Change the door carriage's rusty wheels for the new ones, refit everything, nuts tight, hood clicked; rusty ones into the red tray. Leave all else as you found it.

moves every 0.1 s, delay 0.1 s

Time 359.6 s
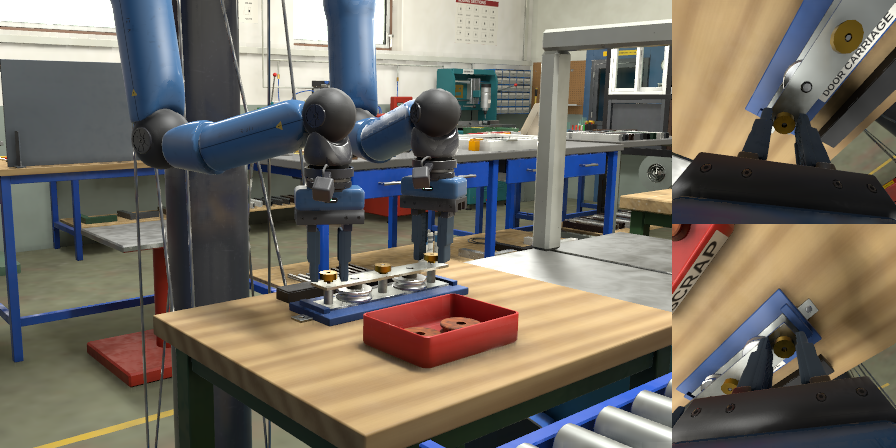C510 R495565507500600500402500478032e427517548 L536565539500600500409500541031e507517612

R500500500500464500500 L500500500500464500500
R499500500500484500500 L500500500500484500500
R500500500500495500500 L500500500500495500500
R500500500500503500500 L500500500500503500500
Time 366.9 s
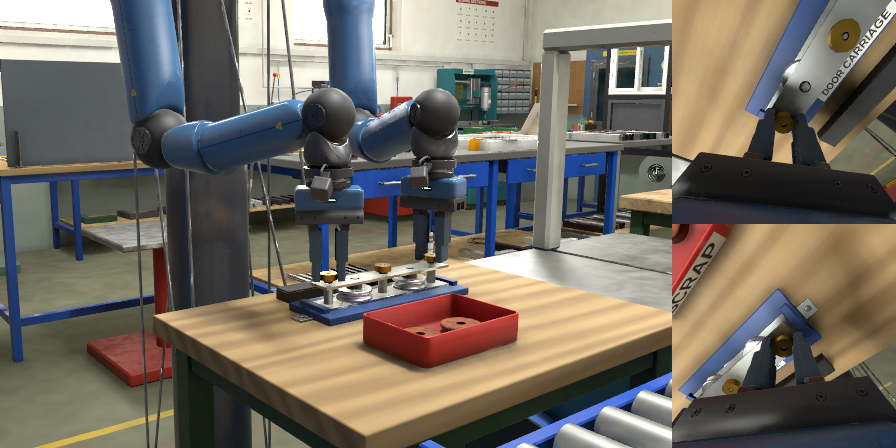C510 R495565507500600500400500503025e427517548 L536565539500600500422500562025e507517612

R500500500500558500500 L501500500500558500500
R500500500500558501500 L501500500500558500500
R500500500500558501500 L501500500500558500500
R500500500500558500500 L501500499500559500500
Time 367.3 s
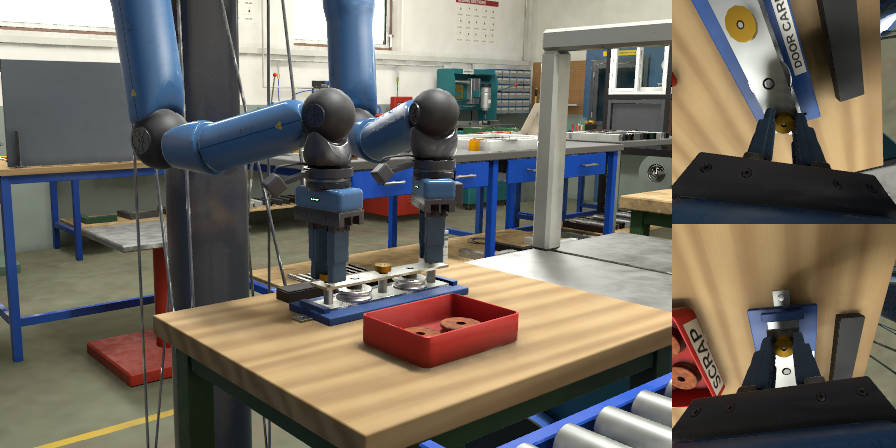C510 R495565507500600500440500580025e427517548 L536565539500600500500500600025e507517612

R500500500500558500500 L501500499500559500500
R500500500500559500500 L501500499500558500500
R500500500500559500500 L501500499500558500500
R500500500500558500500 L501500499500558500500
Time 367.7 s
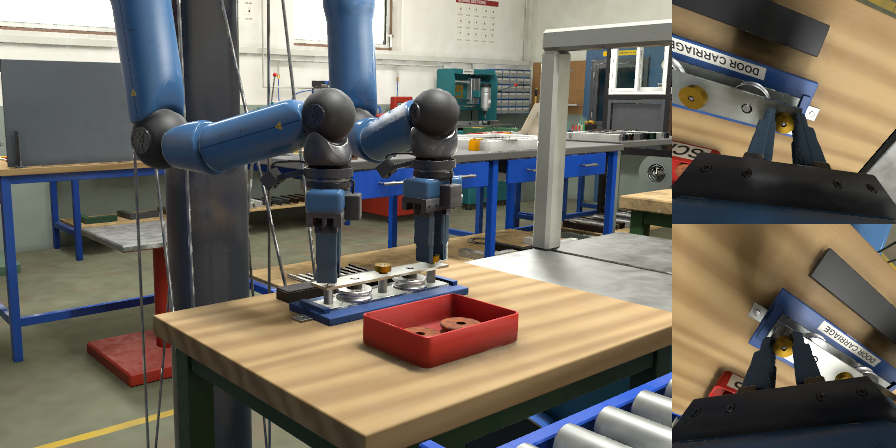C510 R495565507500600500525500597025e427517548 L536565539500600500578500562025e507517612

R500500500500558500500 L501500499500558500500
R500500500500558500500 L500500498499559500500
R500500500500558500500 L500500498499558500500
R500500500500558500500 L500500498500558500500
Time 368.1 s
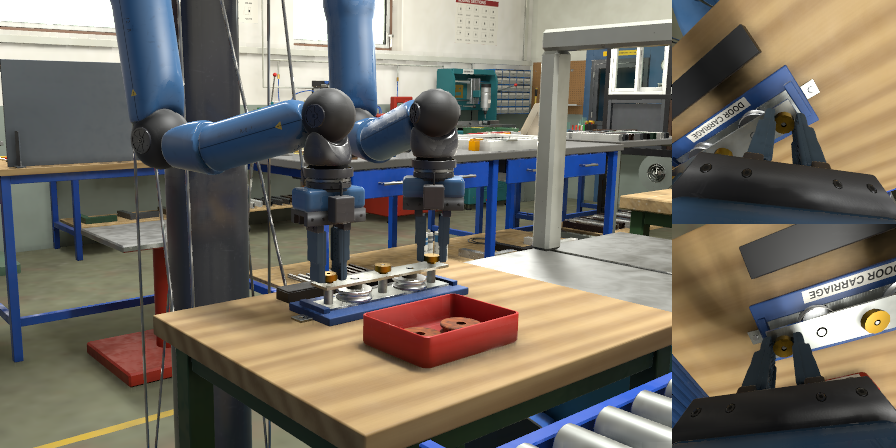C510 R495565507500600500591500541025e427517548 L536565539500600500598500478025e507517612

R500500500500559500500 L500500499500559500500
R500500500500559500500 L499500499499559501500
R500500500500558500500 L499500499500558501500
R500500500500558500500 L499500499500558500500
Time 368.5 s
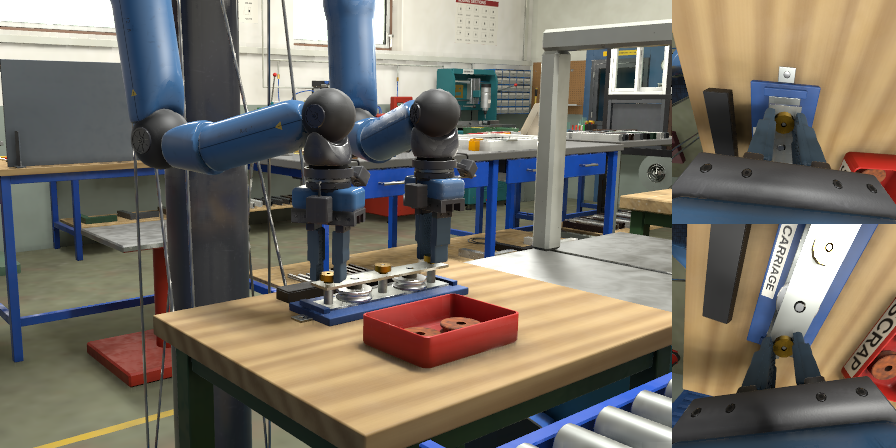C510 R495565507500600500589500454025e427517548 L536565539500600500544500410025e507517612

R500500500500558500500 L499500499500558500500
R500500500500558500500 L499500499500558500500
R500500500500559500500 L499500500500559500500
R500500500500554500510 L499500500500555500510
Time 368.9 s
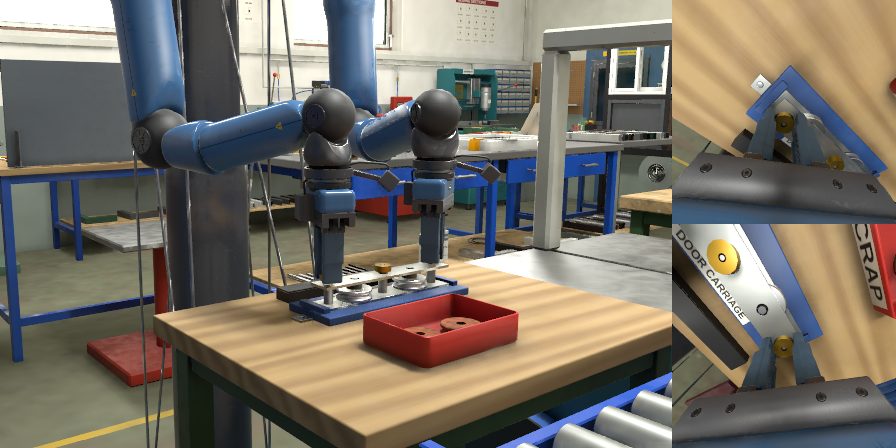C510 R495565507500600500520500402025e427517548 L536565539500600500457500410025e507517612

R500500500500533500507 L499500500500534500507
R500500500500512500500
hold
hold
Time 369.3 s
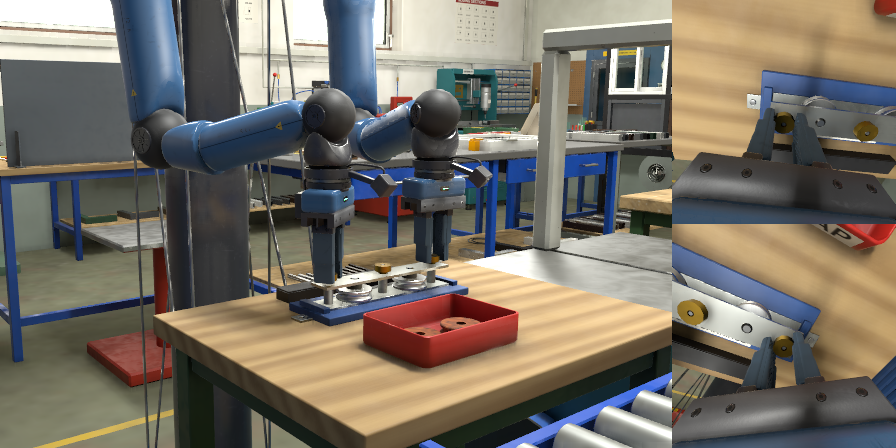C510 R495565507500600500467500405029e427517548 L536565539500600500418500443032e507517612

L500500500500500500500
hold
hold
R500500500500475500500 L500500500500475500500
R500500500500450500500 L500500500500450500500
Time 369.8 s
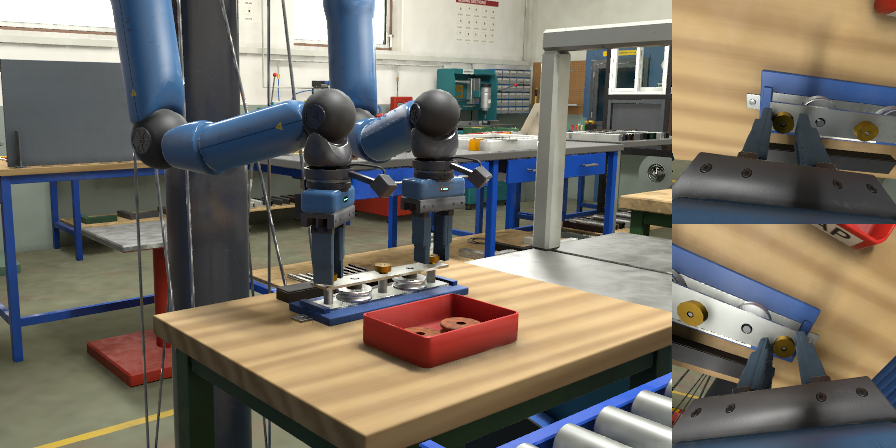C510 R495565507500600500473500404032e427517548 L536565539500600500421500439032e507517612

R500499500500443500500 L500499500500443500500
R500499500500443500500 L500499500500443500500
R500500500500442500500 L500500500500443500500
R500500500500442500500 L500500500500442500500
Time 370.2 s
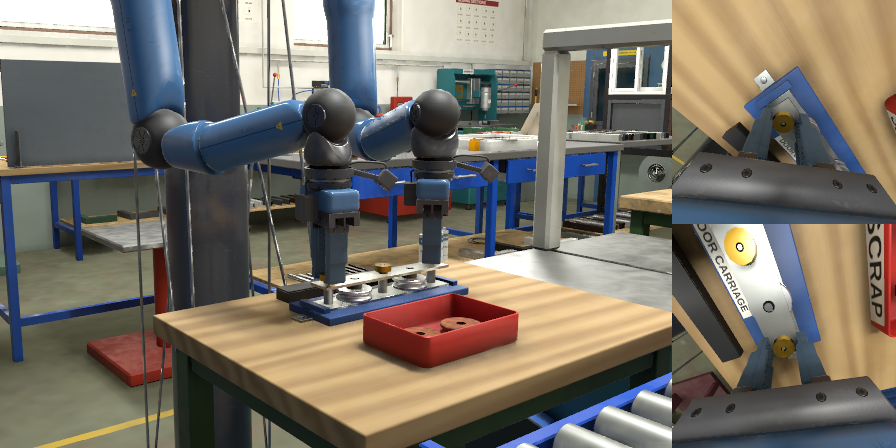C510 R495565507500600500556500417032e427517548 L536565539500600500496500400032e507517612

R500500500501442500500 L500500500500442500500
R500500500501442500500 L500500500500442500500
R500500500500443500500 L500500500500442500500
R500500500500442500500 L500500501500442500500
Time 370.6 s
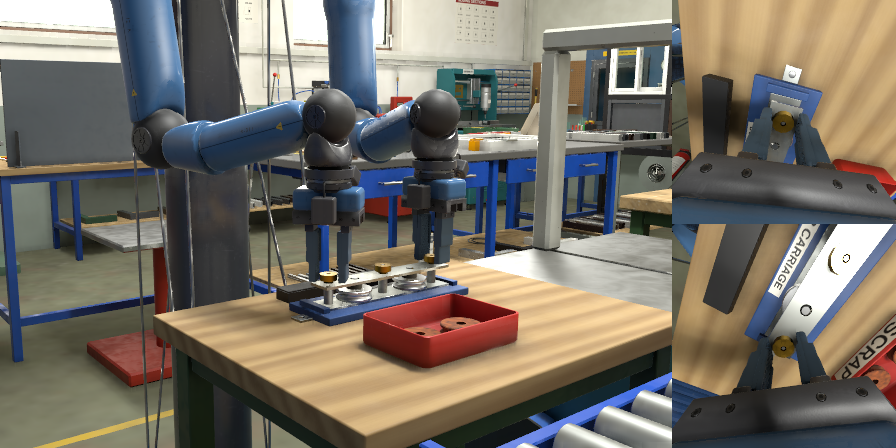C510 R495565507500600500600500492032e427517548 L536565539500600500575500434032e507517612

R500499501500442500500 L500500501500442500500
R500499501500443500500 L500499500500443500500
R499500500500442500500 L500499500500443500500
R499500500500442500500 L500500500500442500500
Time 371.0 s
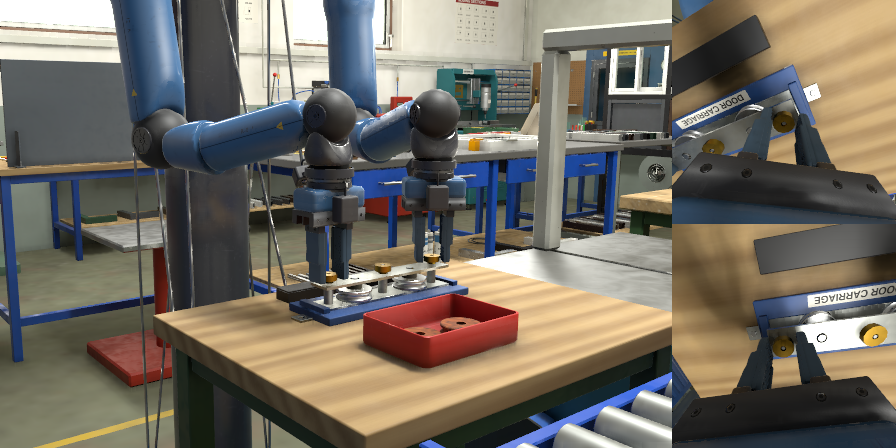C510 R495565507500600500569500572032e427517548 L536565539500600500599500516032e507517612

R500500500500442500500 L500500500500442500500
R500500500500443500500 L500500500500443500500
R500500500500443500500 L500500500500442500500
R500499500500442500500 L500499500500442500500
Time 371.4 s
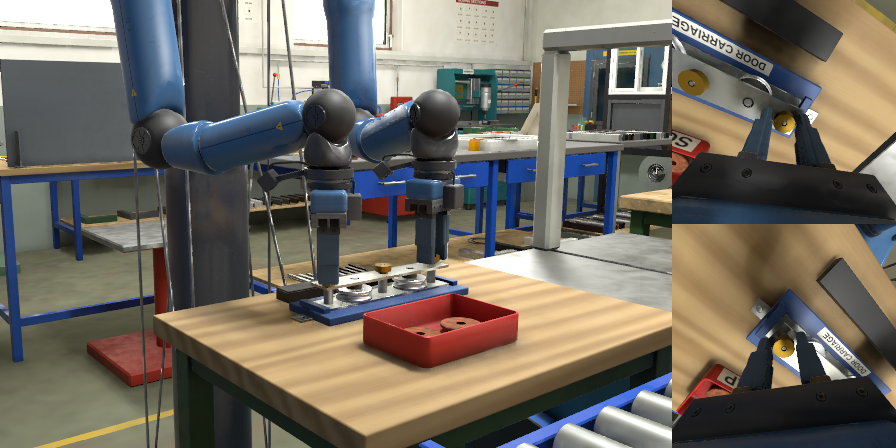C510 R495565507500600500488500599032e427517548 L536565539500600500550499587032e507517612

R500499500500442500500 L500499500500442500500
R500500500500443500500 L500500500500443500500
R500500500500442500500 L499500500500443500500
R500500500500442500500 L499500500500442500500
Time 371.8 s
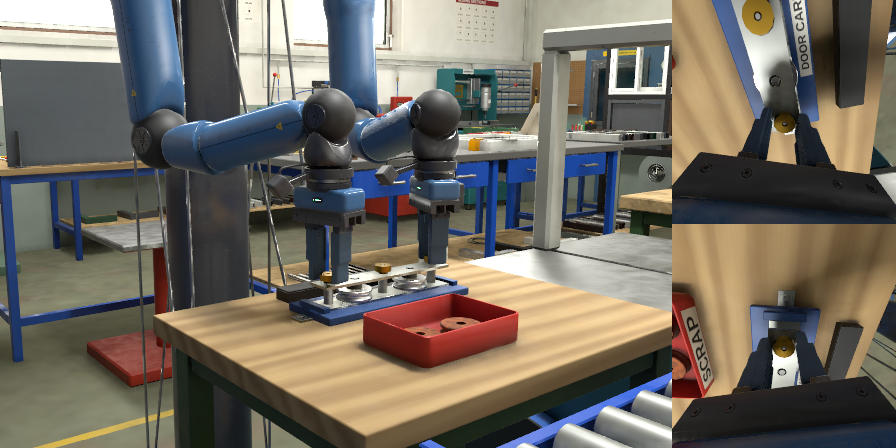C510 R495565507500600500415500553032e427517548 L536565539500600501464499593032e507517612

R500500500500442500500 L500500500500442500500
R500500500500442500500 L500500500500442500500
R500499500500443500500 L500499500500442500500
R500499500501446500481 L500499500500446500482
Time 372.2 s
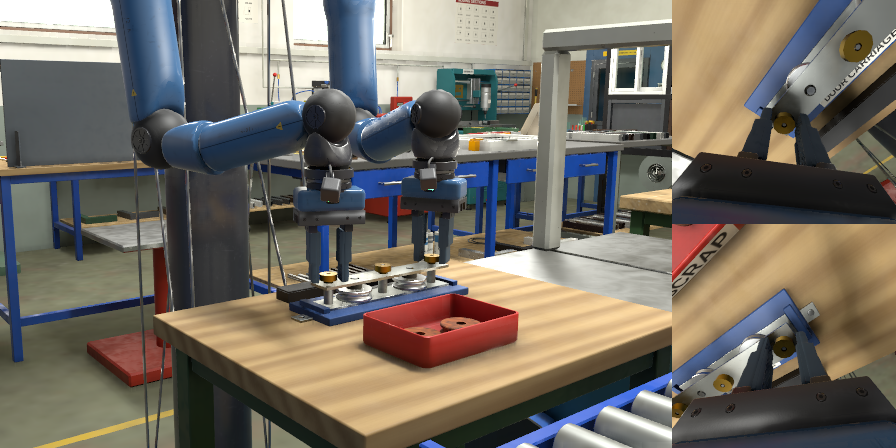C510 R495565507500600500405500468032e427517548 L536565539499600501405499530032e507517612

R500500500500464500500 L500500500500464499500
R500500500500484500500 L500500501500484499500
L500500501500495500500
R500500501500503500500 L500500501500503500500
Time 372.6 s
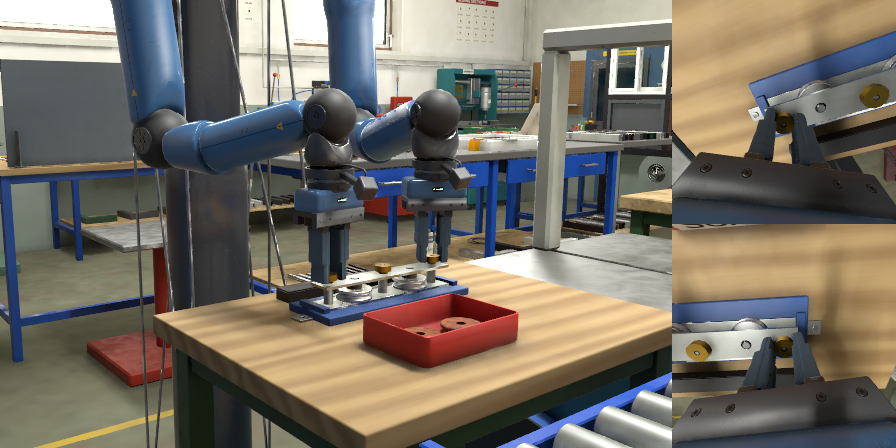C510 R495565507500600500429500429024e427517548 L536565539500600500401500485023e507517612

R500500501500525500500 L500500501500525500500
R500500501500547500500 L500500501500547500500
R500500501500556500500 L500500501500556500500
R500500501500558500500 L500500500500558500500
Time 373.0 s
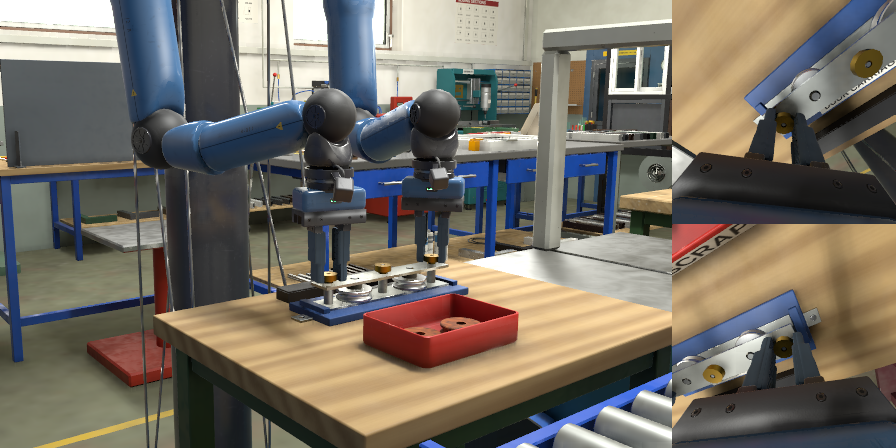C510 R495565507500600500405500470024e427517548 L536565539500600500406500533023e507517612

R500500501500558500500 L500500500500559500500
R500500501500558500500 L501500500500558500500
R500500501500558500500 L501500500500558500500
R500500501500558500500 L501500500500558500500
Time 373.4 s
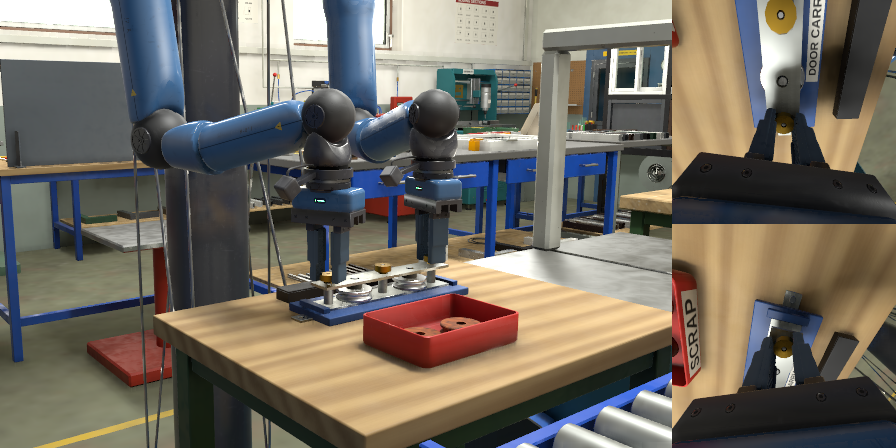C510 R495565507500600500417500556024e427517548 L536565539500600500467500594023e507517612

R500500501500558500500 L501500500500558500500
R501500501500558500500 L501500500500558500500
R501500500500558500500 L501500499500559500500
R501500500500558500500 L501500499500559500500
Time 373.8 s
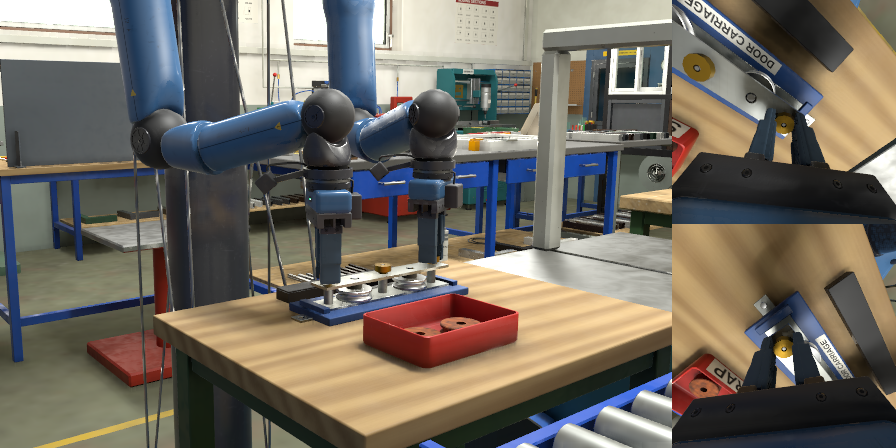C510 R495565507500600500492500600024e427517548 L536565539500600500553500585023e507517612

R501500500500559501500 L501500499500558500500
R501500500500559501500 L501500499500558500500
R501500500500558500500 L501500498500558500500
R501500500499558500500 L500500498500558500500
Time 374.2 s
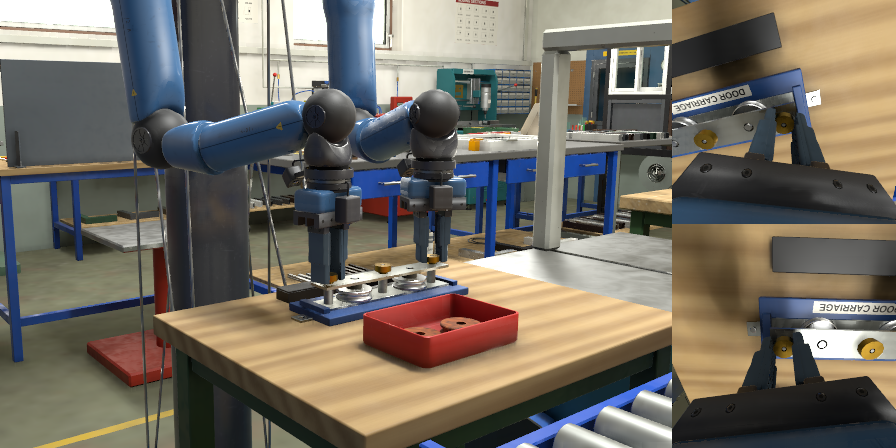C510 R495565507500600500573500569024e427517548 L536565539500600500599500512023e507517613

R501500500499559500500 L500500498500559500500
R500500500500558500500 L500500498500559500500
R500500499500558500500 L500500498500558500500
R500500499500558500500 L499500499500558500500
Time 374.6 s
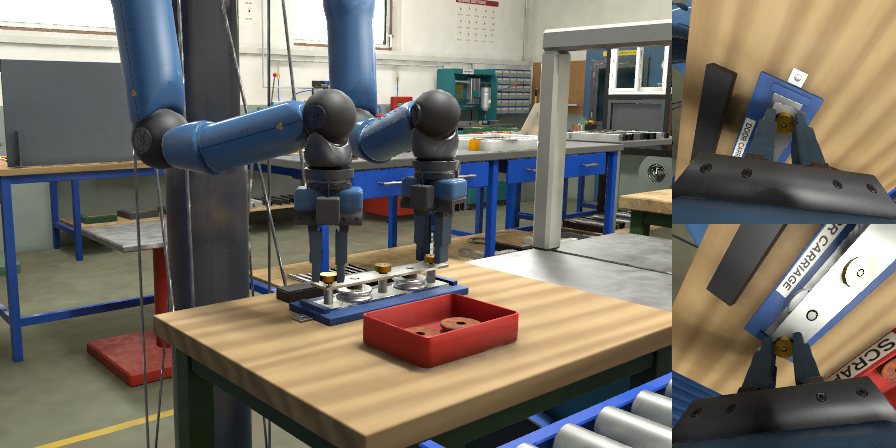C510 R495565507500600500599500486024e427517548 L536565539500600500571500429023e507517612

R500500499500558500500 L499500499500558500500
R500500499500559500500 L499500499500558500500
R500500500500559500500 L499500499500559500500
R500500500500558500500 L499500499500559500500
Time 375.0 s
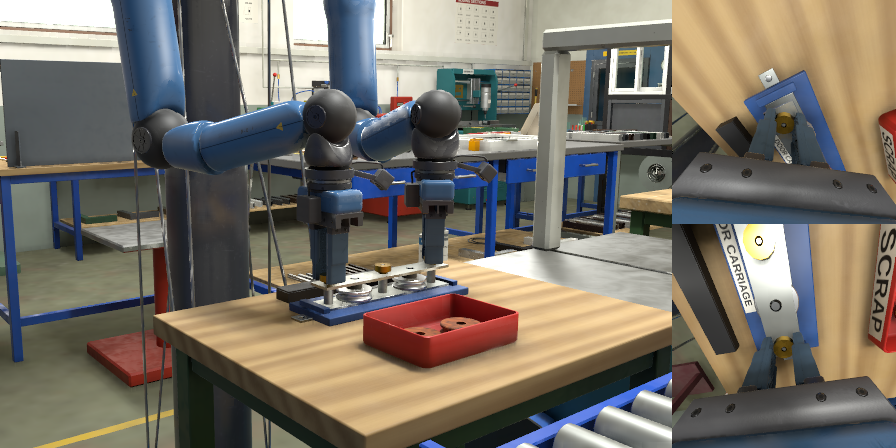C510 R495565507500600500550500414024e427517548 L536565539500600500489500401023e507517612

R500500500500558500500 L499500500500558500500
R499500500500554500510 L499500500500554500510
R499500500500533500508 L499500500500534500508
R499500500500512500500
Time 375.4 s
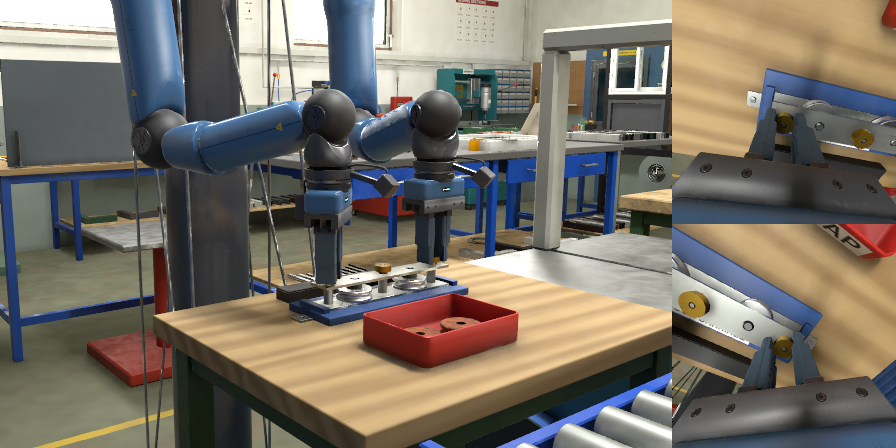C510 R495565507500600500472500404024e427517548 L536565539500600500420500440023e507517612

hold
L500500500500500500500
R500500500 L500500500
hold
